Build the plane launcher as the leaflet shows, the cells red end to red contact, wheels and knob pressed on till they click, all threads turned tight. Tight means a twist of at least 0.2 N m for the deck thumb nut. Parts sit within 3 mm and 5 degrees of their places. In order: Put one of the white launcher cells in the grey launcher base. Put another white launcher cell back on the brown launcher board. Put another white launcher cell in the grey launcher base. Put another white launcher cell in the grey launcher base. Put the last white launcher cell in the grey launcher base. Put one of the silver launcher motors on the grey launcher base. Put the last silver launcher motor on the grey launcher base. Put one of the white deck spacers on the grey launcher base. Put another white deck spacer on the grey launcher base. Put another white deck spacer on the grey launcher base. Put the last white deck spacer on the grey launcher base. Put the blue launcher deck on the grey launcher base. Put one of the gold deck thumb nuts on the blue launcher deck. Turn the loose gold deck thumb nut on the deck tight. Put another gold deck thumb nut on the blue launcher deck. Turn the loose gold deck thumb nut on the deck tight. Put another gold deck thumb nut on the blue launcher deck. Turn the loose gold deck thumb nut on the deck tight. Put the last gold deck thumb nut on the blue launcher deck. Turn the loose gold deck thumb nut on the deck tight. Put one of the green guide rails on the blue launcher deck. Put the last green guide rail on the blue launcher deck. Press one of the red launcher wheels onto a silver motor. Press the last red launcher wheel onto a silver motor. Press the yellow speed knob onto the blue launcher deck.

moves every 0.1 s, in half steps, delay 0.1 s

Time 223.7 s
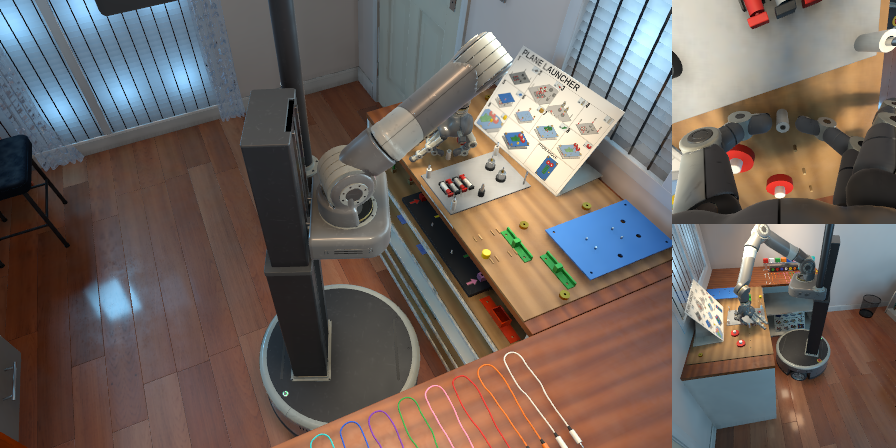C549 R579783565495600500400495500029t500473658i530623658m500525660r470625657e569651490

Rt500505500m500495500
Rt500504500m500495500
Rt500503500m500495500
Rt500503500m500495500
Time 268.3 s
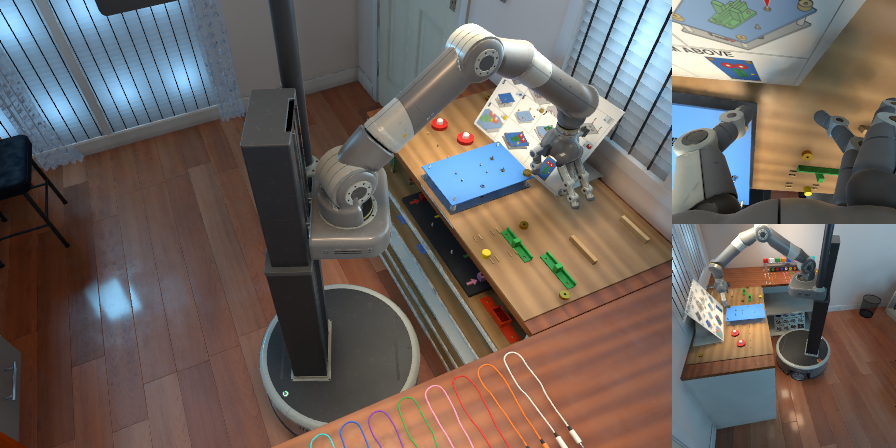C549 R645770516501600498546497411084t500446676i530623659m500553678r470624657e565647495

R466498485t500499500
R452500493
R447500506t500494501
R452502520t500491501
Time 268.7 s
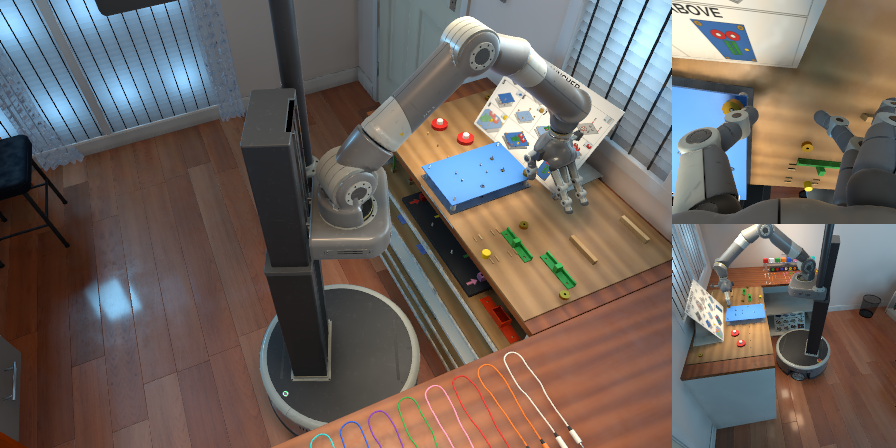C549 R638769513502600498546497411076t500453675i530623659m500553678r470624657e561642493

R462502530t500488501
R483500533t500488500
R499500527t500494500
R513500528t500500499
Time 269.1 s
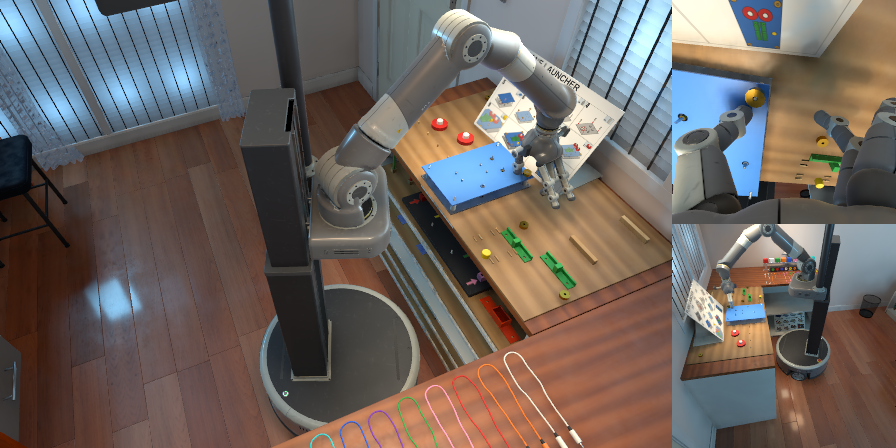C549 R632769519502600498547497412086t500443676i530623659m500553678r470624657e557639495

R522500531t500503500
R515500521
R505502506
hold
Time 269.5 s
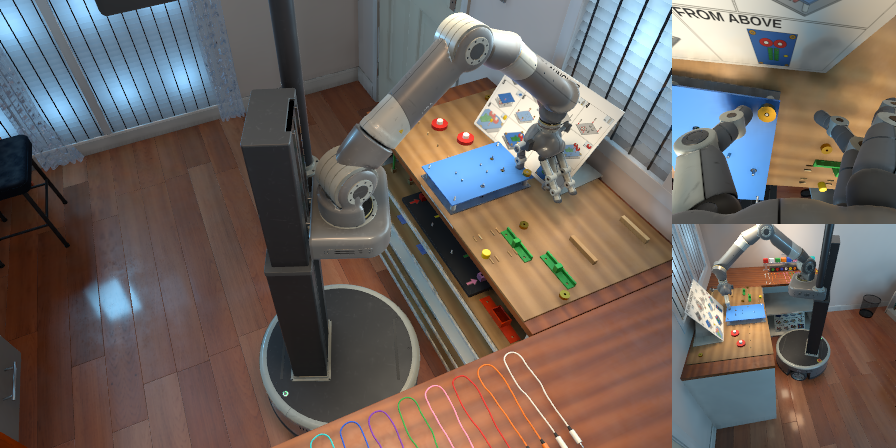C549 R635770524501600497547497412085t500444676i530623659m500553678r470624657e559643498

hold
R497500505t500504500i500502498m500496500
R495498510t500505500m500495500
R494498508
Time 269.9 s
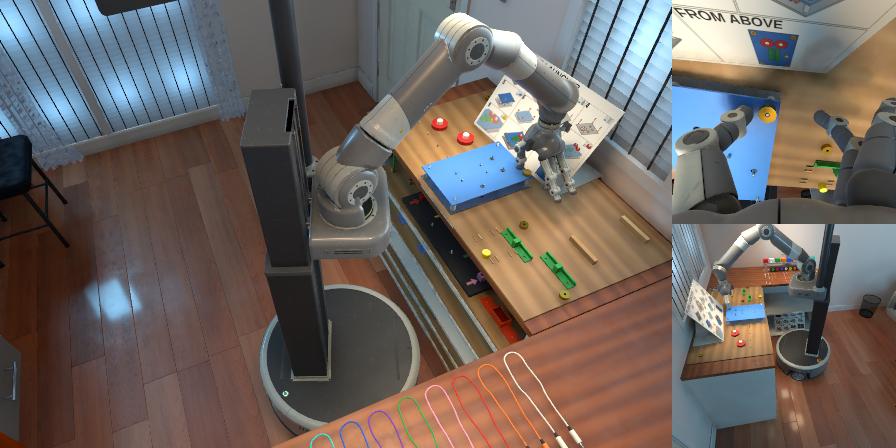C549 R635770524501600498547497412082t500446676i530623659m500551678r470624657e559643498

R497500505t500505499i500502498m500495498
R498500504t500505497m500495496
R498500504t500505496m500495495
R498500504t500505493m500495493
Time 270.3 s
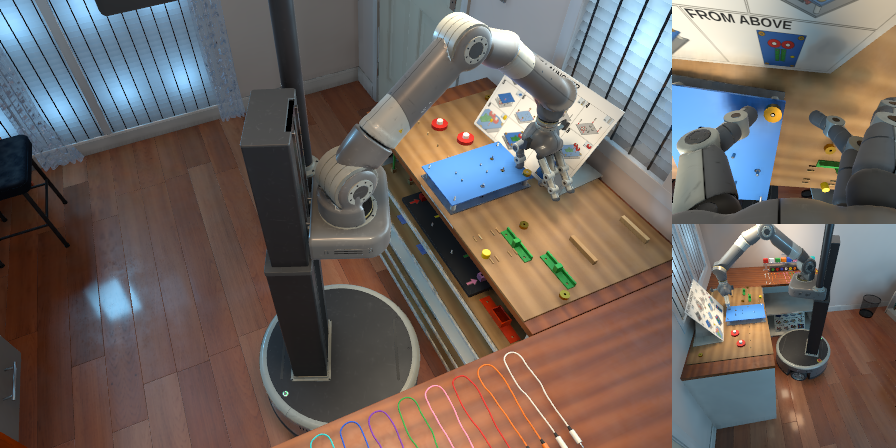C549 R634770526501600498547497412069t500452675i530622660m500544676r470624657e558643499

R498500504500498500500t500505493m500496493
R497504505500492500500t500505492m500496492
R497506505500488500500t500504493m500496493
R497508503500488500500m500496493
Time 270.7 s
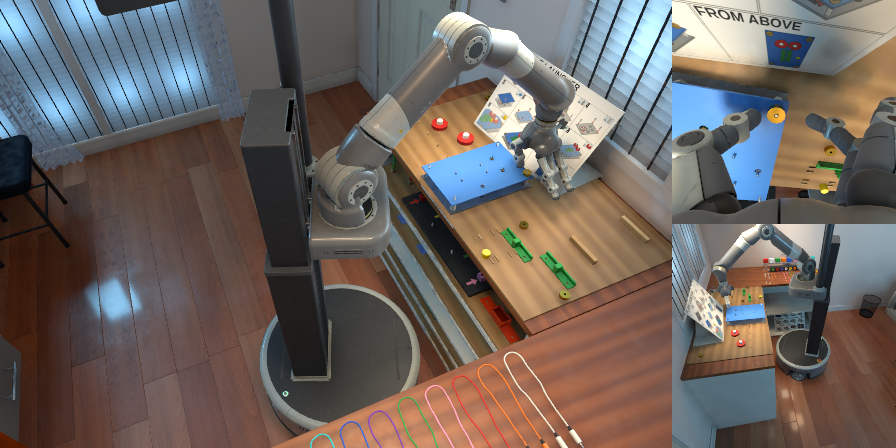C549 R634770527502600498550497414056t500459667i530622660m500538667r470624657e558643499

R497508505500488500500t500501496m500496494
R497510505500486500500t500501497m500496497
R497508505500486500500t500502496m500496498
R497508503500488500500t500502497m500496500
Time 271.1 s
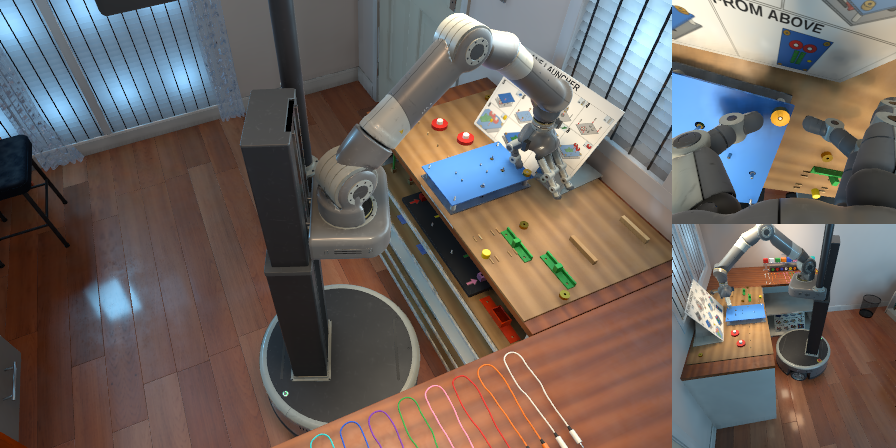C549 R633772528502600498559497419048t500462660i530622660m500533660r470624657e559643499

R498508504500488500500t500503498m500495500
R498510504500486500500t500504500m500495500
R500508503500488500500m500495500
R500504500500492500500t500503500m500495500
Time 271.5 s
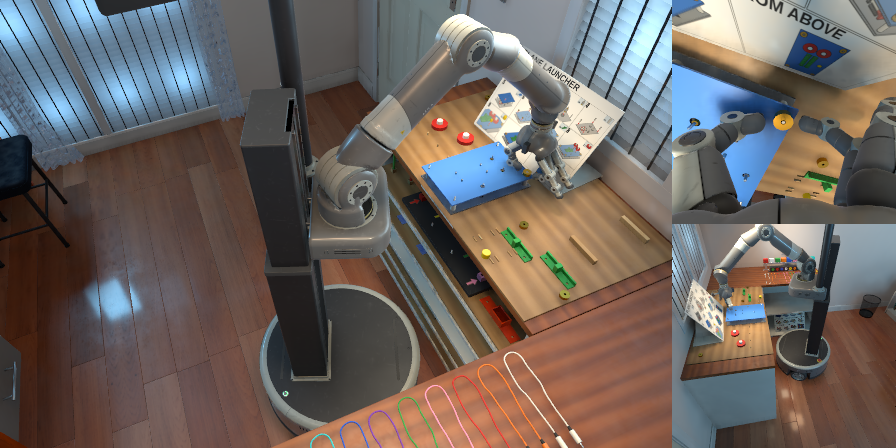C549 R633774529502600498567497426040t500465658i530622660m500528660r470624657e560644499

R500500500500494500500t500506500m500495500
Rt500506500m500495500
Rm500495500
Rt500504500m500495500
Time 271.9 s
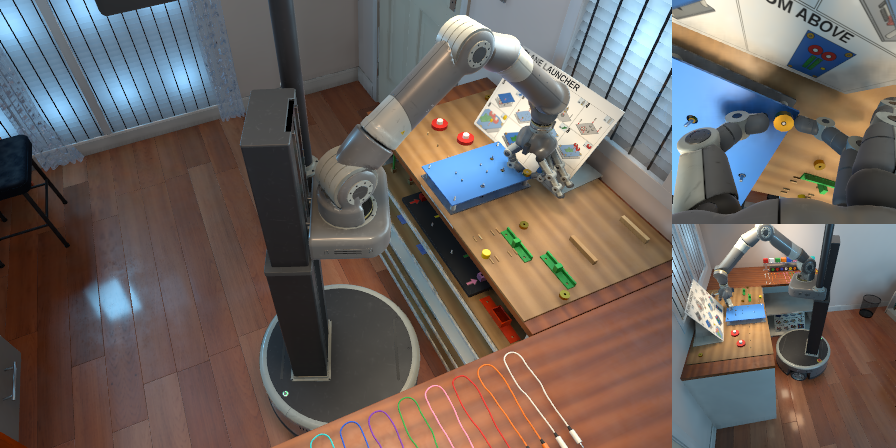C549 R633774529502600498569497428029t500470658i530622660m500523660r470624657e560645499

Rt500504500m500499500
Rt500504500
Rt500504499
Rt500505499
Rt500501499
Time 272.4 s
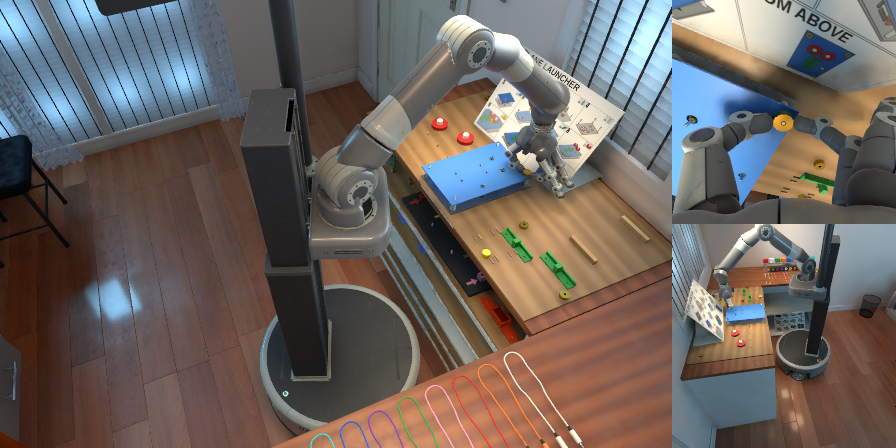C549 R633774529502600498569497428023t500475658i530622660m500522661r470624657e560645499

Rt500506497i500501499m500488494r500497503
Rt500512493i500498502m500476487r500495505
Rt500518489i500494505m500469480r500493506
Ri500492506m500471481r500492506
Rt500519490i500491507m500471482r500492506
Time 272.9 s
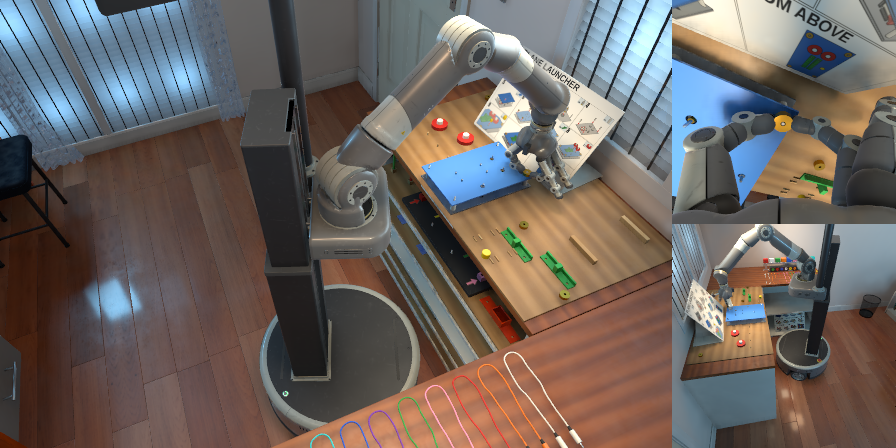C549 R633775529502600498569497428018t500477657i530618663m500518659r470619662e560645499

Ri500493505r500492506
Ri500493505r500492505
Ri500496503r500492505
Ri500496502m500470481r500492505
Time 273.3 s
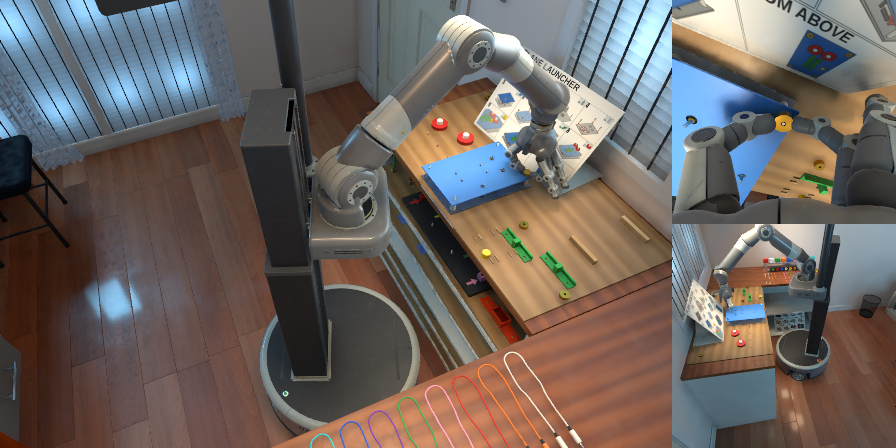C549 R633775529502600498569497428017t500478657i530609669m500519659r470609669e560645499

Ri500499501r500492505
Rr500492505
hold
hold
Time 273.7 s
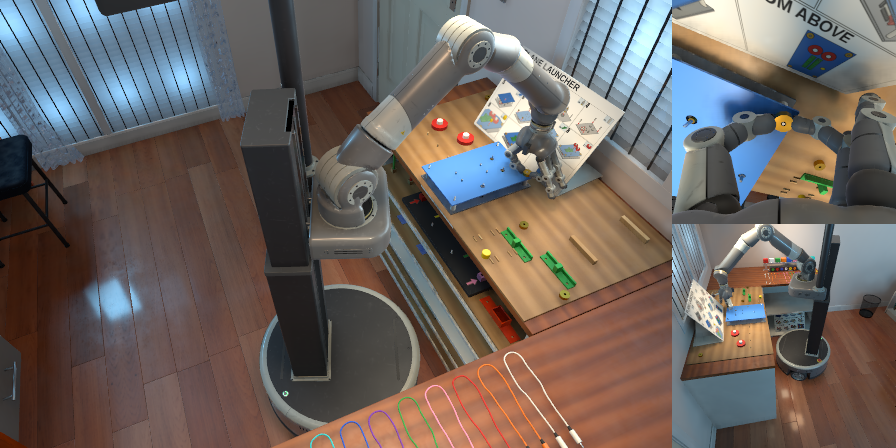C549 R633775529502600498569497428017t500478657i530605672m500519659r470600674e560645499

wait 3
R498496501i500507495r500514491
Rr500518489
Ri500507495r500518489
Ri500507495r500516488
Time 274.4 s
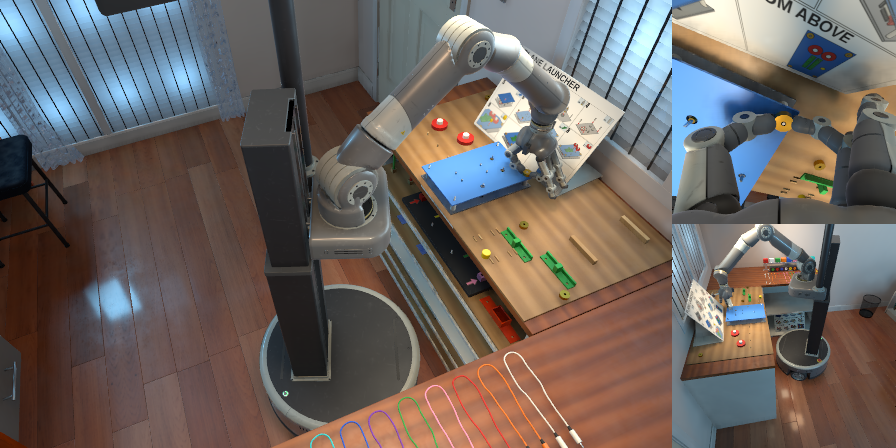C549 R633775529502600498569497428017t500478657i530608670m500519659r470608670e560645499

Ri500507495
Ri500507495
Ri500507495r500505495
Ri500507494
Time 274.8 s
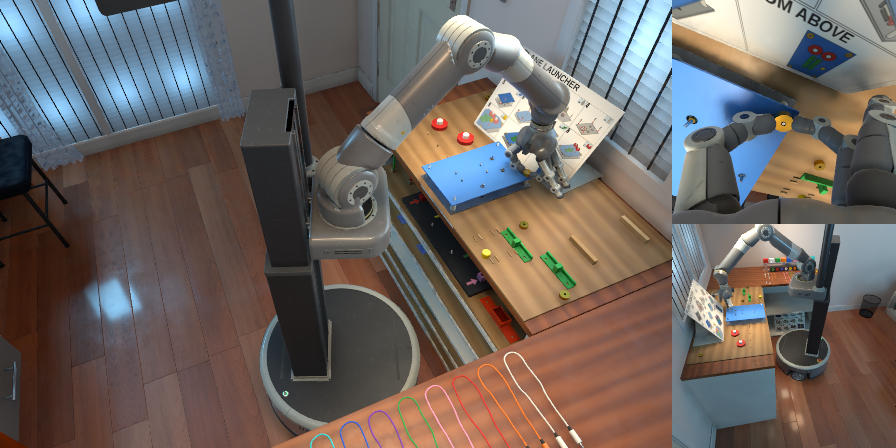C549 R633775529502600498569497428017t500478657i530614666m500519660r470623659e560645499

hold
hold
R498498501500544500500e497500508
R497498500500590500500
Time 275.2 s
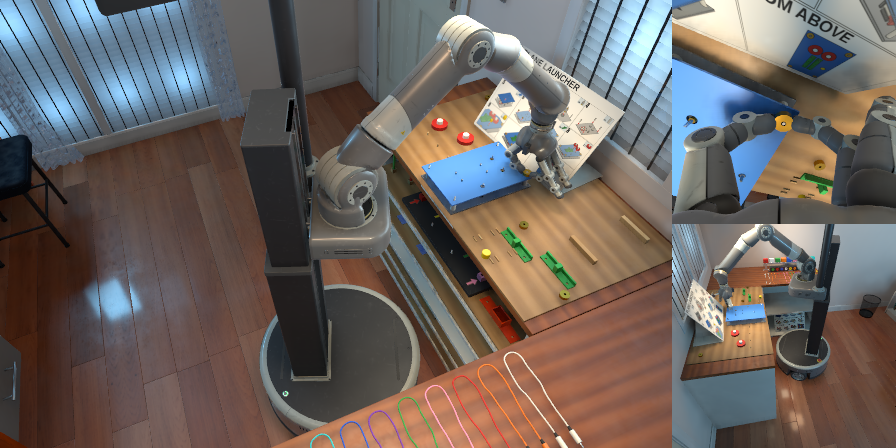C549 R633775529502600498569497428017t500478657i530617663m500519660r470622659e560645499

R497498500500604500500
R497498500499596498500
R497496500499560498500
R497498500500520500500
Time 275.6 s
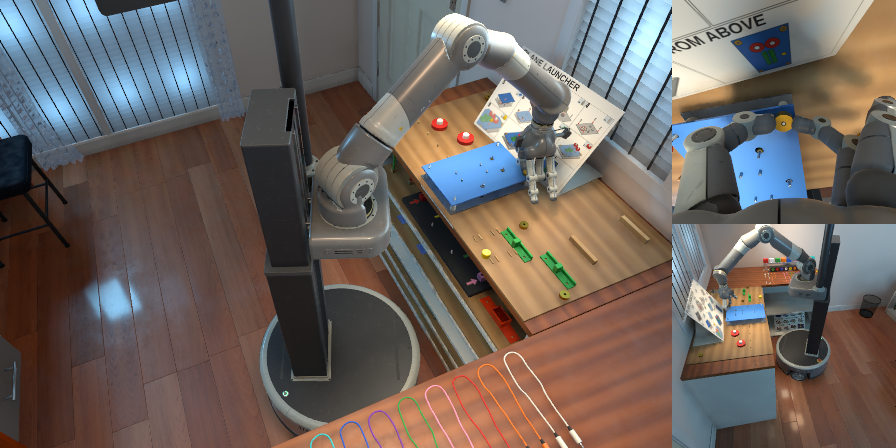C549 R632775529500600497506497400017t500478657i530617663m500519660r470622659e558646505

hold
hold
R497498500500542500500
R497498500500584500500
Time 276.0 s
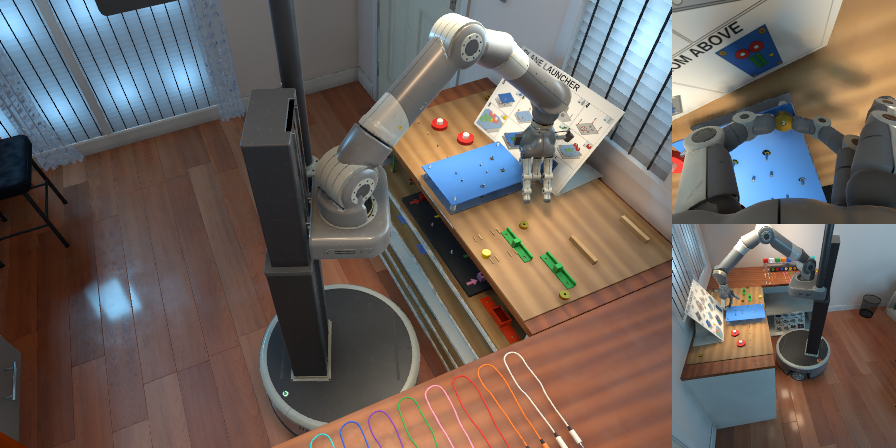C549 R632775529500600497497497400017t500478657i530617663m500519660r470622659e557646506

R497498500500596500500
R497498500500592500500
R497498500500558500500
hold
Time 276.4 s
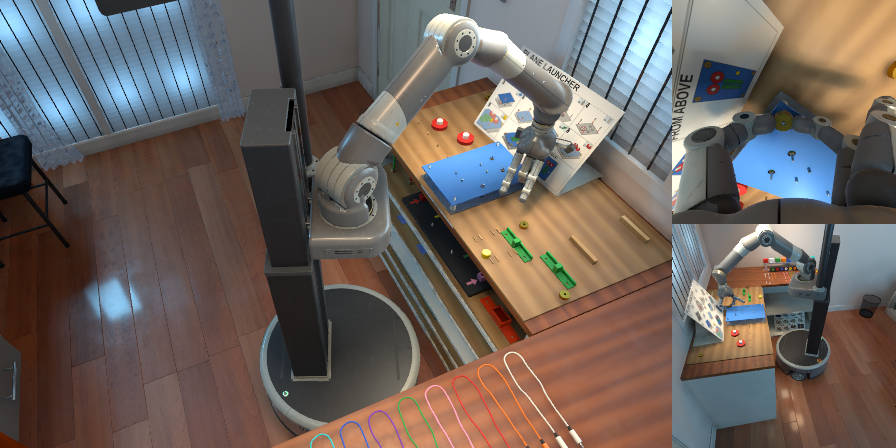C549 R632774529498600498436497423018t500478657i530617663m500519660r470622659e555648512

hold
hold
R503498495499534498500
R503498495499568498500
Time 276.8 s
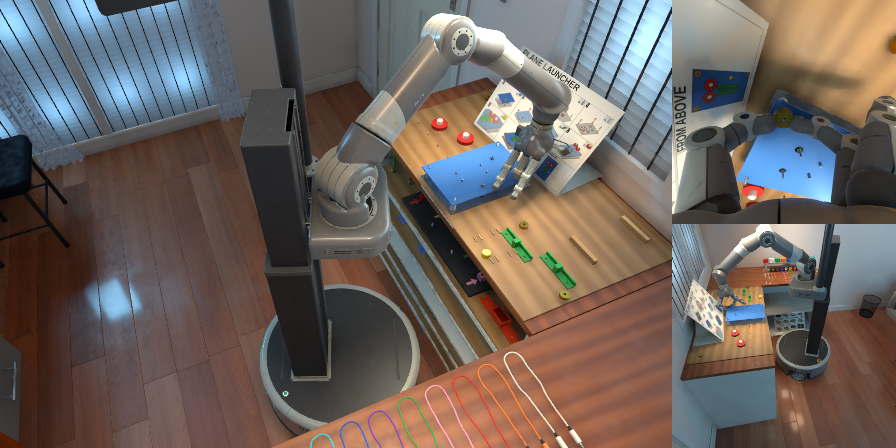C549 R631774530498600498429497429015t500478657i530617663m500517659r470622659e554649513

R503498492500578500500
R504498489500574500500
R505498485498546501500
R504494486500516500500
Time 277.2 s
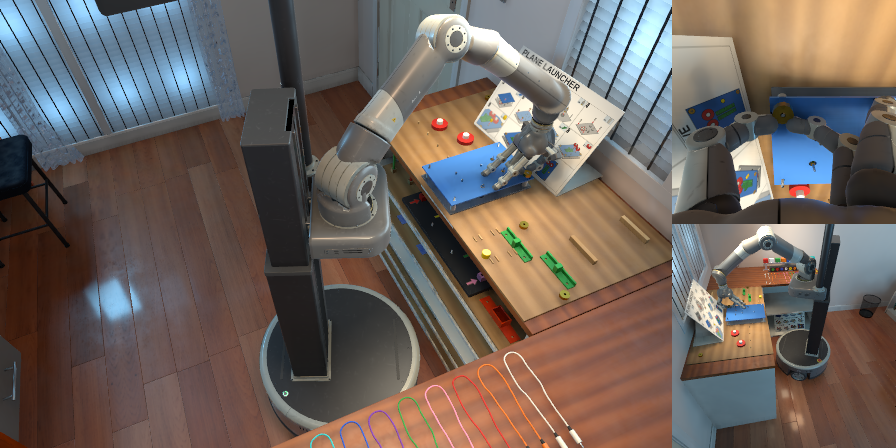C549 R631775531497600499403497476005t500482655i530617663m500511658r470622659e552651518

Ri500507494r500506495
Rm500489491
Rr500504496
Ri500505495r500501499
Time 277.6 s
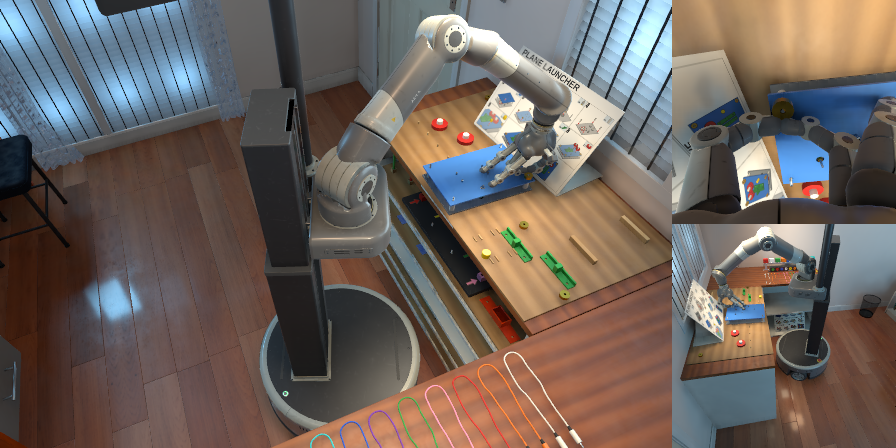C549 R631775530497600500401496483000t500486654i530621660m500504654r470625656e552652519

Rm500488491
Ri500503497
Ri500505496
hold
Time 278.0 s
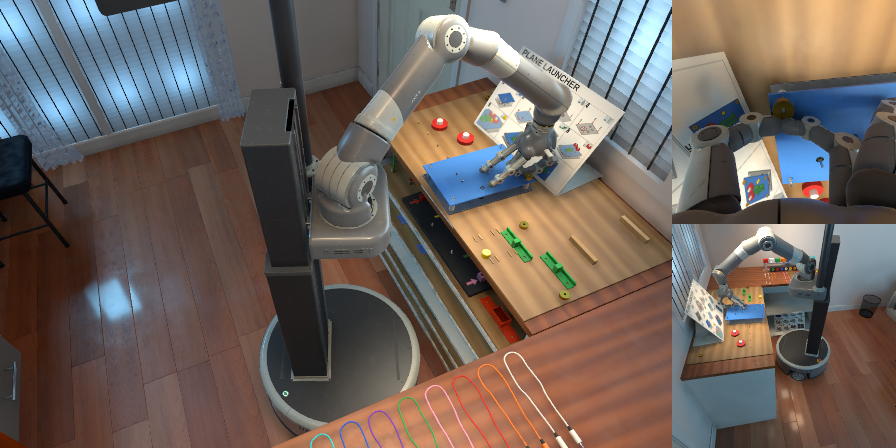C549 R631775530496600500401496483000t500486654i530623659m500505654r470627655e552652518

R503490495t500493503i500501499m500514506r500498502
R502480496t500484505m500523506
R502470496t500478504m500528506
R500470497t500480504m500522503
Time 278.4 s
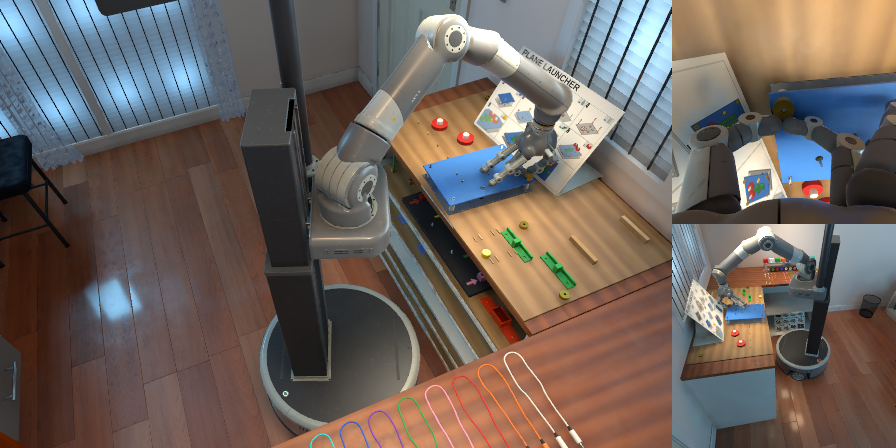C549 R632773530497600500401497483007t500483656i530626656m500513657r470626656e552651518

R500478500t500488502m500511501
R500480500t500495501m500503500
R500480500t500499500
R502484499t500501499
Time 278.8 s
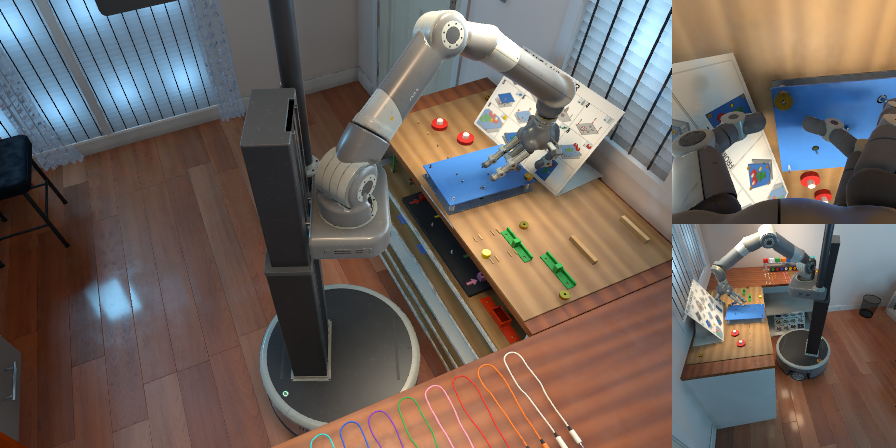C549 R632768529497600500402497483046t500465659i530625657m500533660r470625657e550648517

R500492500t500501499
hold
hold
hold
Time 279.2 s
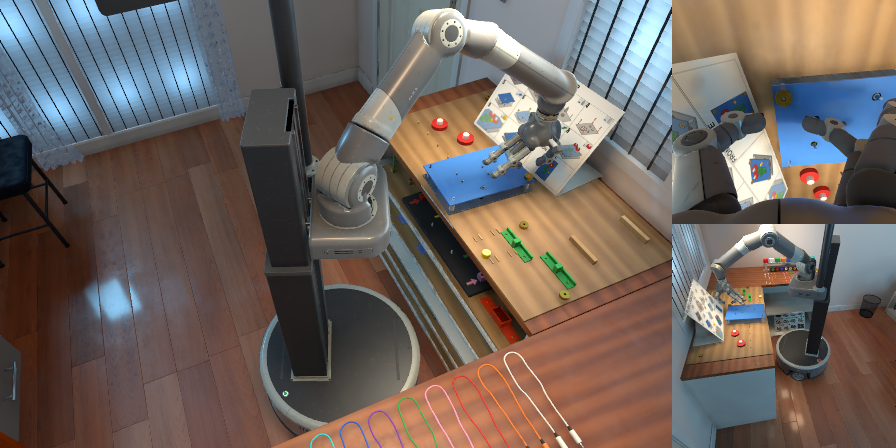C549 R632766529497600500402497483045t500465658i530625657m500533660r470625657e549647517

hold
hold
R500502497
hold
R500500500
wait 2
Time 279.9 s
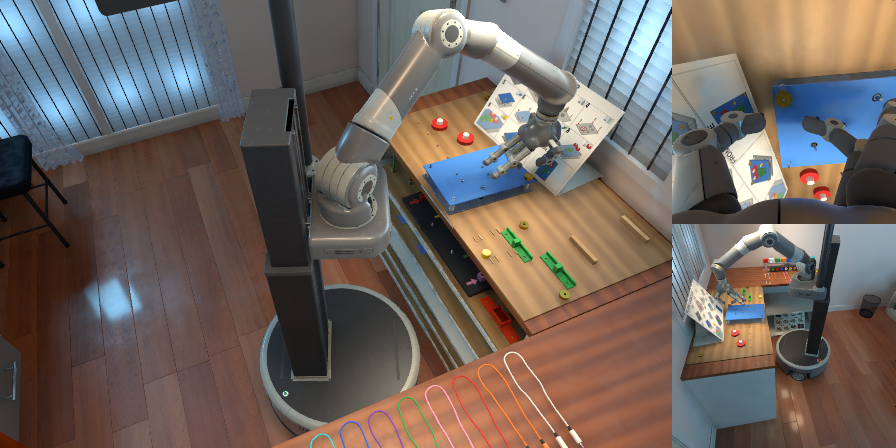C549 R632766529497600500402497483045t500465658i530625657m500533660r470625657e550647517

R500498497500472500500t500502500m500499500
R502498496500444500500t500507498i500498502m500492497r500498501
R503498492500432497500t500504500i500500499m500497500r500500499e512486471
R503500495500430497500t500507498i500498501m500491497r500498502
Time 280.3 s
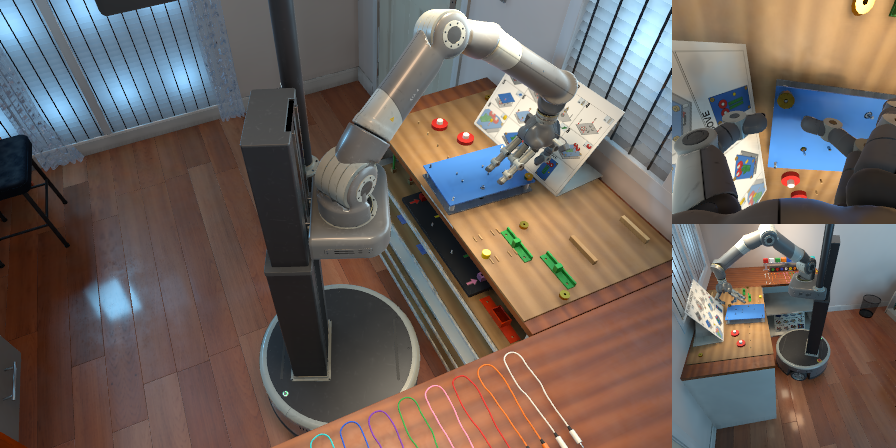C549 R632766529497600499410497456038t500468658i530624657m500530659r470623658e550646515

R503502495502430499500t500512496i500496504m500484494r500495504
R503504495500430500500t500502499i500502498m500496499r500500501
R502504493500430500500t500497501m500505503r500502498
R502504493502430499500i500505495
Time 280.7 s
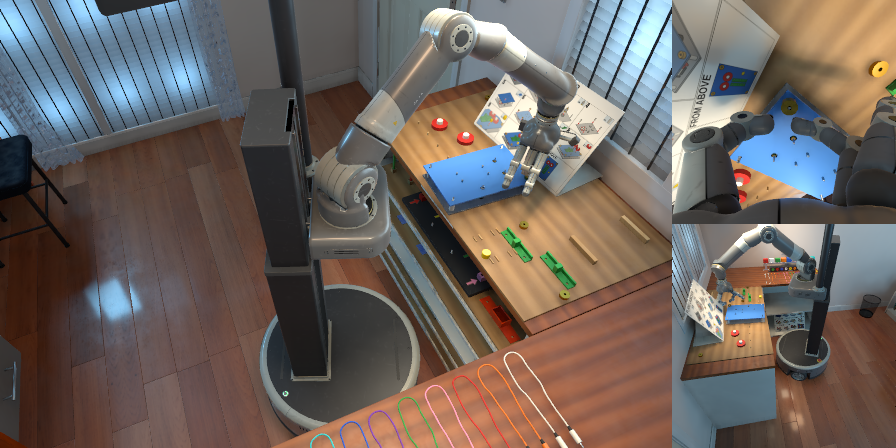C549 R633766527499600498447498415021t500475656i530621661m500520656r470622660e553644509

R502504493503430500500i500503497
R502504493503430500500
R503504495502432499500
R502506493500432500500
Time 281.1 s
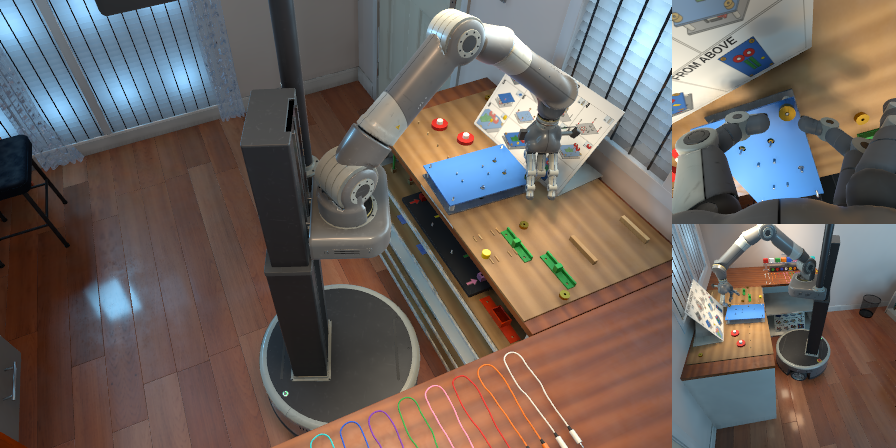C549 R633767526500600499499499400035t500470657i530624657m500528660r470625657e555642503

R500508494501436502500
R500510494501446502500
R498510494500468500500
R495510497
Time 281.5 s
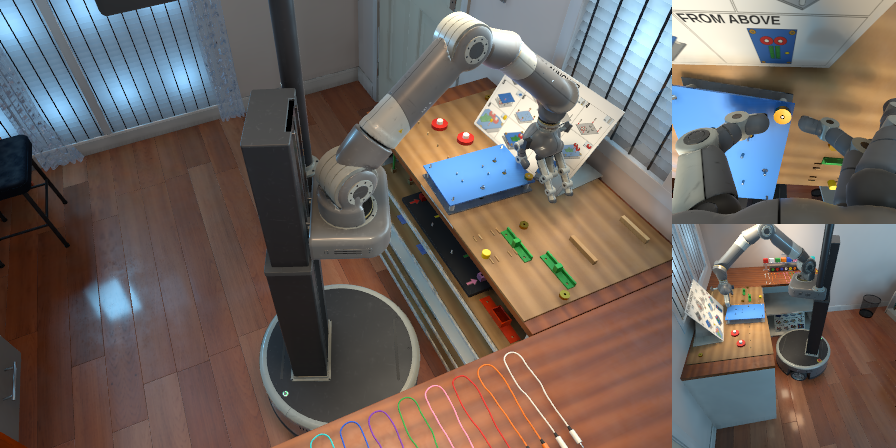C549 R634769525500600500543500410035t500469658i530625657m500528660r470625657e558642498

hold
hold
hold
R498506501
R498514501503502500500
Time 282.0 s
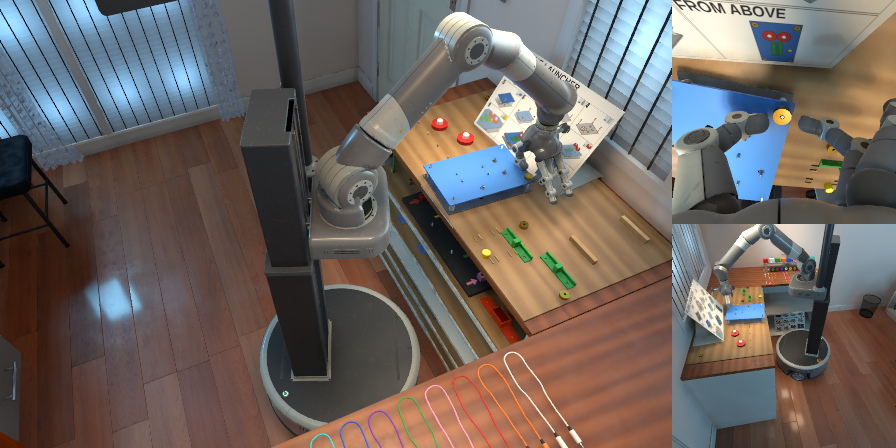C549 R633770524500600500544500410035t500469658i530625657m500528660r470625657e559642498

R498516501
R500514500500500500500
R500510500
R500508500
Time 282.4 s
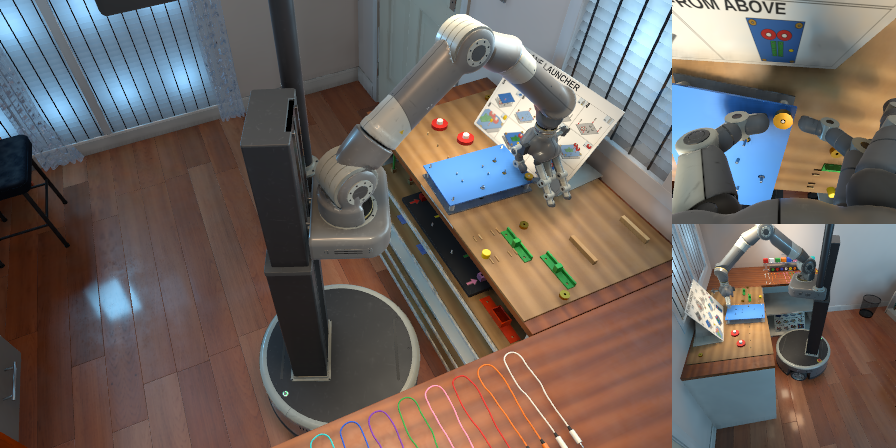C549 R633773525500600501544500410035t500469658i530625657m500528660r470625657e560643498

hold
hold
hold
Rt500506500m500495500
hold
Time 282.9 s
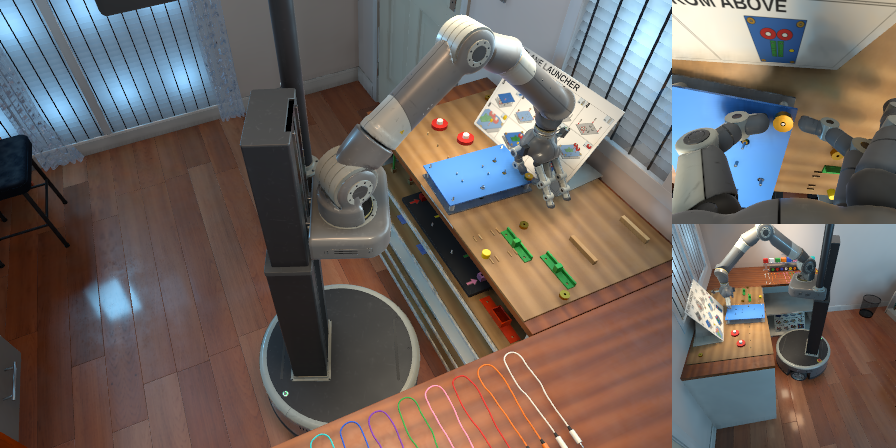C549 R633775525500600500544500410035t500470658i530625657m500528660r470625657e560644498

R502500499t500506500m500495500
Rm500495500
Rt500499500m500495500
Rt500497500m500495500
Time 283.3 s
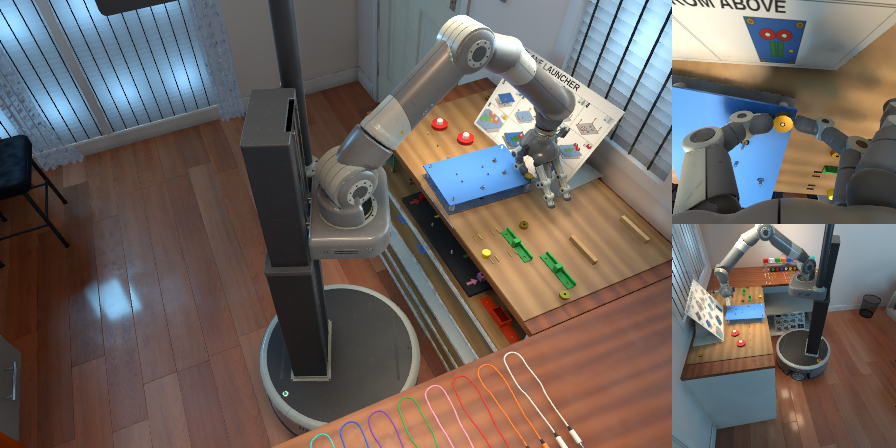C549 R633775525500600500544500410024t500475658i530625657m500522660r470625657e560644498

Rm500495500
Rt500503499i500499501m500495498r500499501
Rt500511495i500495504m500484491r500494505
R498500501t500518491i500493506m500475483r500493506
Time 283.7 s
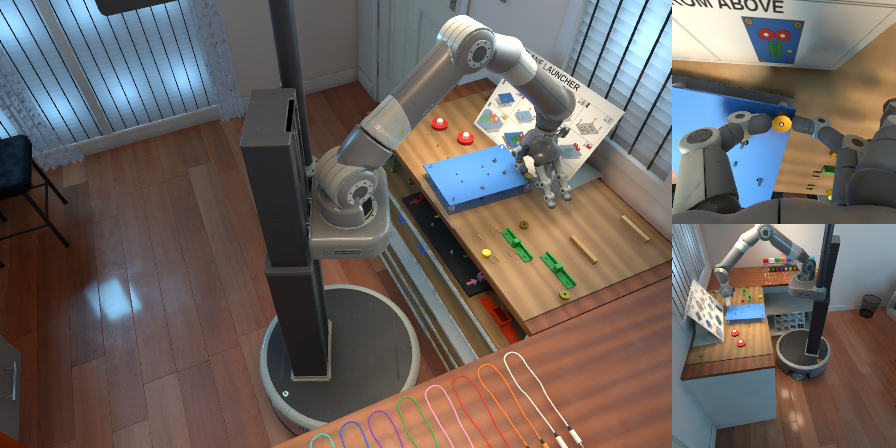C549 R633775524500600500544500410021t500474658i530624657m500518660r470625657e560644498

Rt500519490i500492506m500472481r500493506
Rt500519490i500492506m500471481r500492506
Ri500492506m500471482r500492506
Ri500492505r500492506
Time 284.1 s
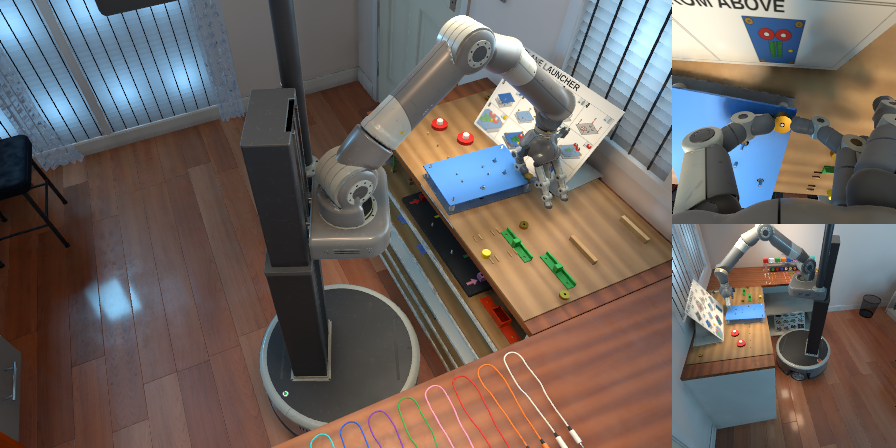C549 R633775525500600500543500410017t500477657i530615664m500517659r470616664e560644498

Ri500492505r500492505
Ri500492505r500492505
Ri500492505r500492505
Ri500492504r500492505
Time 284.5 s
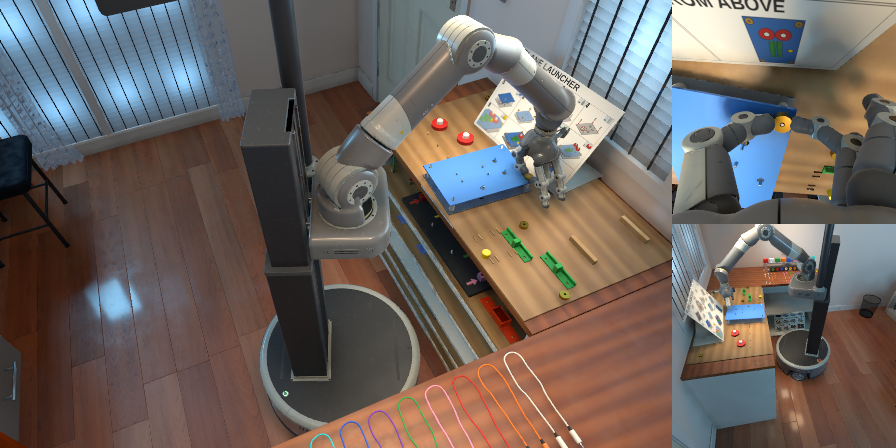C549 R633775525500600500543500410017t500477657i530606670m500517659r470606671e560644498

Ri500492504r500493504
Ri500493504
hold
hold
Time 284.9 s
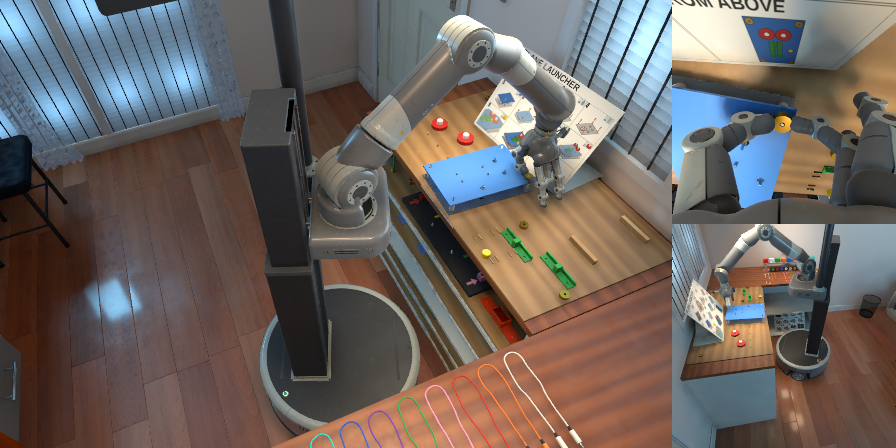C549 R633775525500600500543500410017t500477657i530597675m500517659r470599675e560644498

hold
Ri500499500r500498500
R500496500
hold
Rr500498501
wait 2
R497498500500542500500
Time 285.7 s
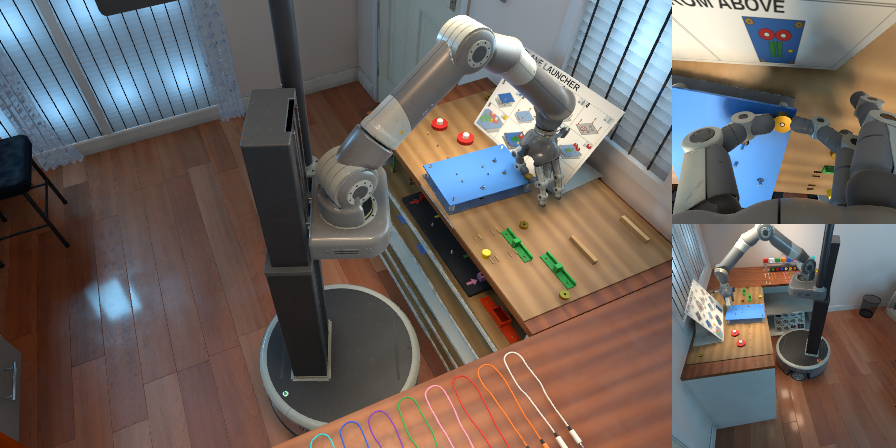C549 R633775525500600500543500410017t500477657i530595676m500517659r470595676e560644498

R497498500500578500500
R498496501500556500500
hold
R498498501500504500500
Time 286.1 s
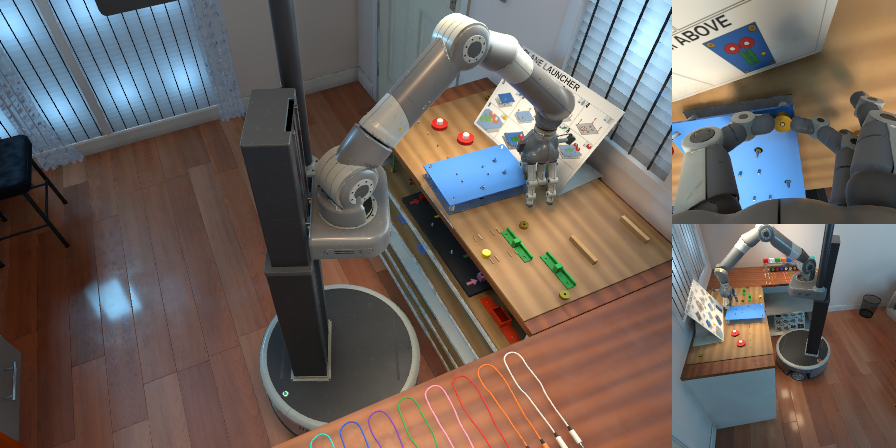C549 R633774525500600500508500400017t500477657i530595676m500517660r470595676e558644502

hold
Rt500514493m500477487
Rt500505498m500491496
R497500500t500499500m500500501
Rt500498500m500501500
R500500500t500497499m500502499
R500498500t500496500m500503499
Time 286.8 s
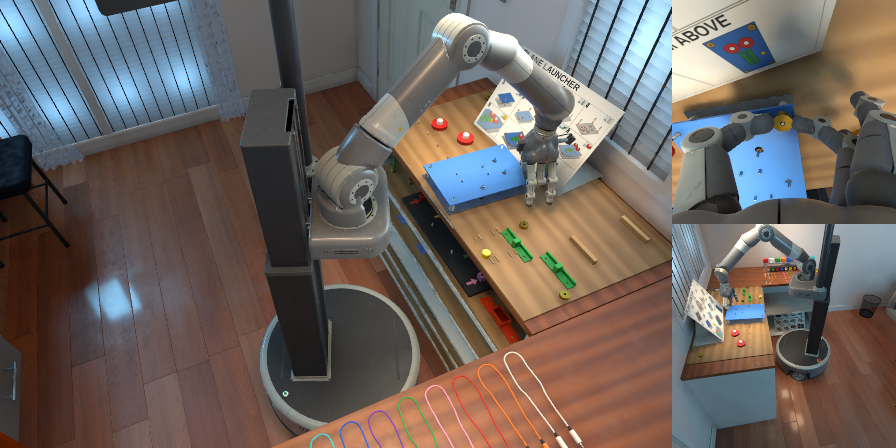C549 R633774525500600500507500400021t500475657i530595676m500519661r470595676e558644502

R500494500t500490500i500514493m500511499r500515492
R499476498t500492501i500520489m500512499r500517491
R498460491500494500500t500496501i500522487m500508500r500517490
R490466464500470500500i500516489m500502500r500516489
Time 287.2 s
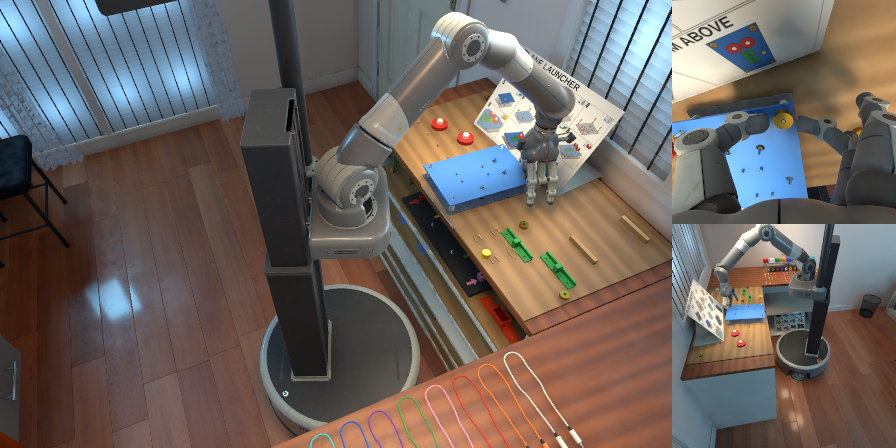C549 R633772525500600500507500400036t500468657i530605671m500528660r470605671e557643501

R484482435500446500500t500501500i500511491r500514489
R479500420500436500500i500507494
R477514417500434500500t500501500r500506495
R476524420500432500500i500503498
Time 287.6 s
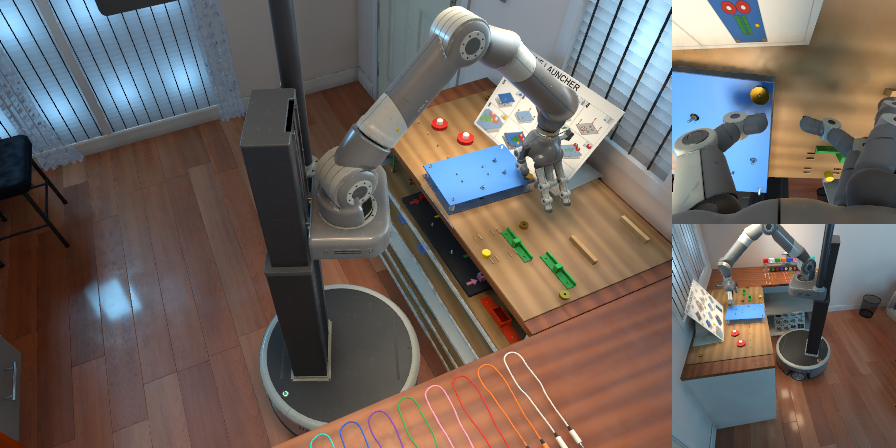C549 R629768512501600500541500409039t500468658i530622659m500530660r470622659e555636492

R476528420500432500500
R476532420500434503500
R479532426498440501500e515500440
R484530448500458500500i500502498
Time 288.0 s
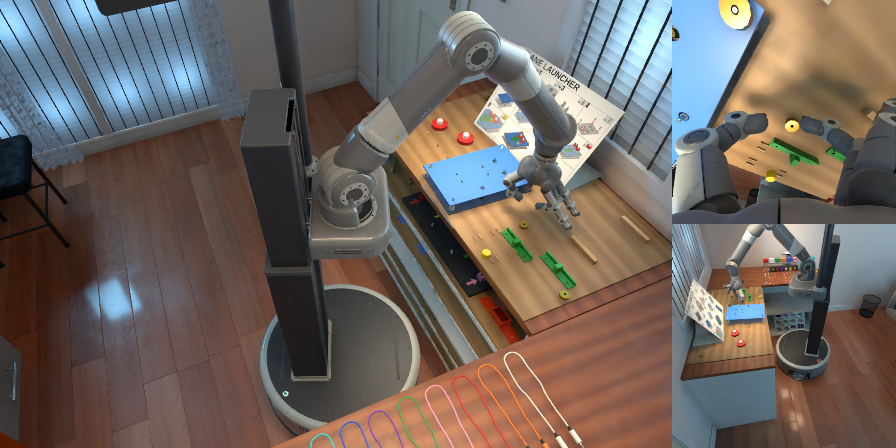C549 R624774495500600501581500442038t500468658i530623658m500530660r470625657e557634479

R488526468500476500500i500502498
R494520484500490500500
R498514491
Ri500503497
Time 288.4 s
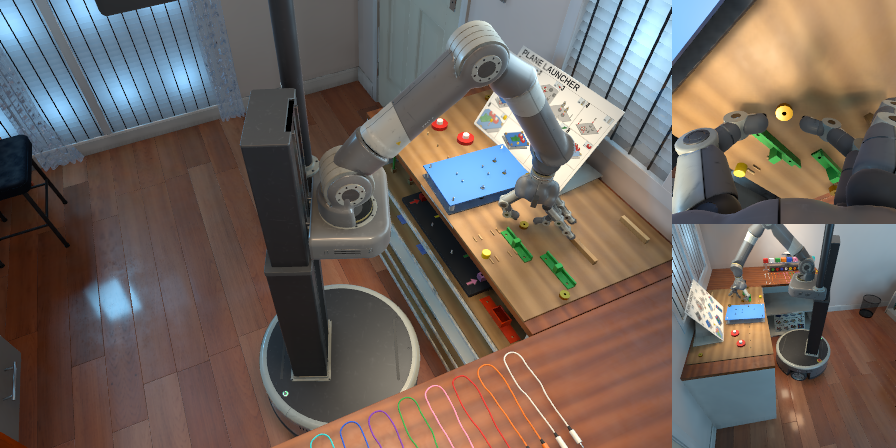C549 R622780486500600501592500462038t500468658i530623659m500530660r470625657e560635471

hold
hold
R503512500498500501500
R504522502498498501500
